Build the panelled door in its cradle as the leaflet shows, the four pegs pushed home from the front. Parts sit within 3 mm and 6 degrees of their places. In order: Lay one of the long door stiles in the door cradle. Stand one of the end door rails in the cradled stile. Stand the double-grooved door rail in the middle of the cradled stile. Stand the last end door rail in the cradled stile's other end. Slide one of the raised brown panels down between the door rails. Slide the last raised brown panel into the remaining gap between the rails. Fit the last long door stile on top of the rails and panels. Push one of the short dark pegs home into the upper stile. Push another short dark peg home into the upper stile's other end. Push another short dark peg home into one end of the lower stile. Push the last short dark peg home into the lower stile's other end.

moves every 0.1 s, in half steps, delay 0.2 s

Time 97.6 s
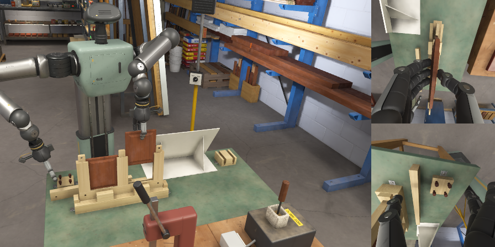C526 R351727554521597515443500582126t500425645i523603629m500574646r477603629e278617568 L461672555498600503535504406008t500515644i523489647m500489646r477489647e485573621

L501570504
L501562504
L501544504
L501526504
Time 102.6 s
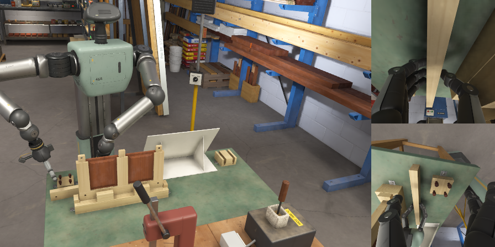C526 R351727554521597515443500582126t500425645i523603629m500574646r477603629e278617568 L401751561472595488540501408024t500522645i523480647m500480647r477480647e471642609

Lt500486495i500506497m500508497r500507497
Lt500478490i500511495m500513495r500511495
Lt500475488i500513495m500514495r500513495
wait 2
Lm500514495
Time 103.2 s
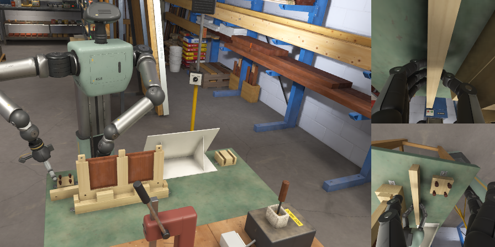C526 R351727554521597515443500582126t500425645i523603629m500574646r477603629e278617568 L401751561472595488540501408018t500519645i523483646m500483646r477483647e471643610

hold
hold
L502496502
hold
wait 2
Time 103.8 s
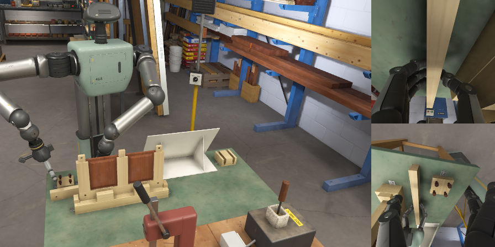C526 R351727554521597515443500582126t500425645i523603629m500574646r477603629e278617568 L401751561472595488540501408018t500519645i523483646m500483646r477483647e471643610

L501478504
L501458504
L503436506
L511422514500502498500
L534428536499506496500
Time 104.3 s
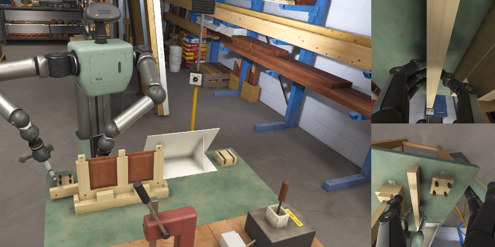C526 R351727554521597515443500582126t500425645i523603629m500574646r477603629e278617568 L401747561471595488540500408018t500519645i523483646m500483646r477483647e473640609

L556442558499508494500
L564438557499508494500
L559426540501508496500
L543412510e535434512
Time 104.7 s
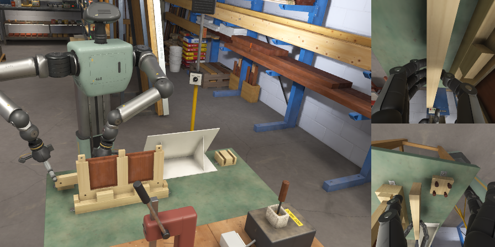C526 R351727554521596515443500582126t500425645i523603629m500574646r477603629e278617568 L408732568474596488537499407018t500519645i523483646m500483646r477483647e484631611

L528400484500502498500e517426503
L517396472500502498500e506428501
L516394468e502432502
L517396470e501436504
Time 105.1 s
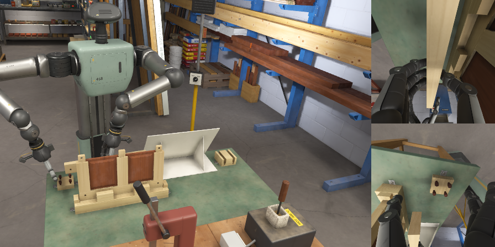C526 R352727555521597515443500582126t500425645i523603629m500574646r477603629e278617568 L418714571476596489534498406018t500519645i523483646m500483647r477483647e493617615

L519396470e497436505
L526398466
L534406465500502500500
L550416462
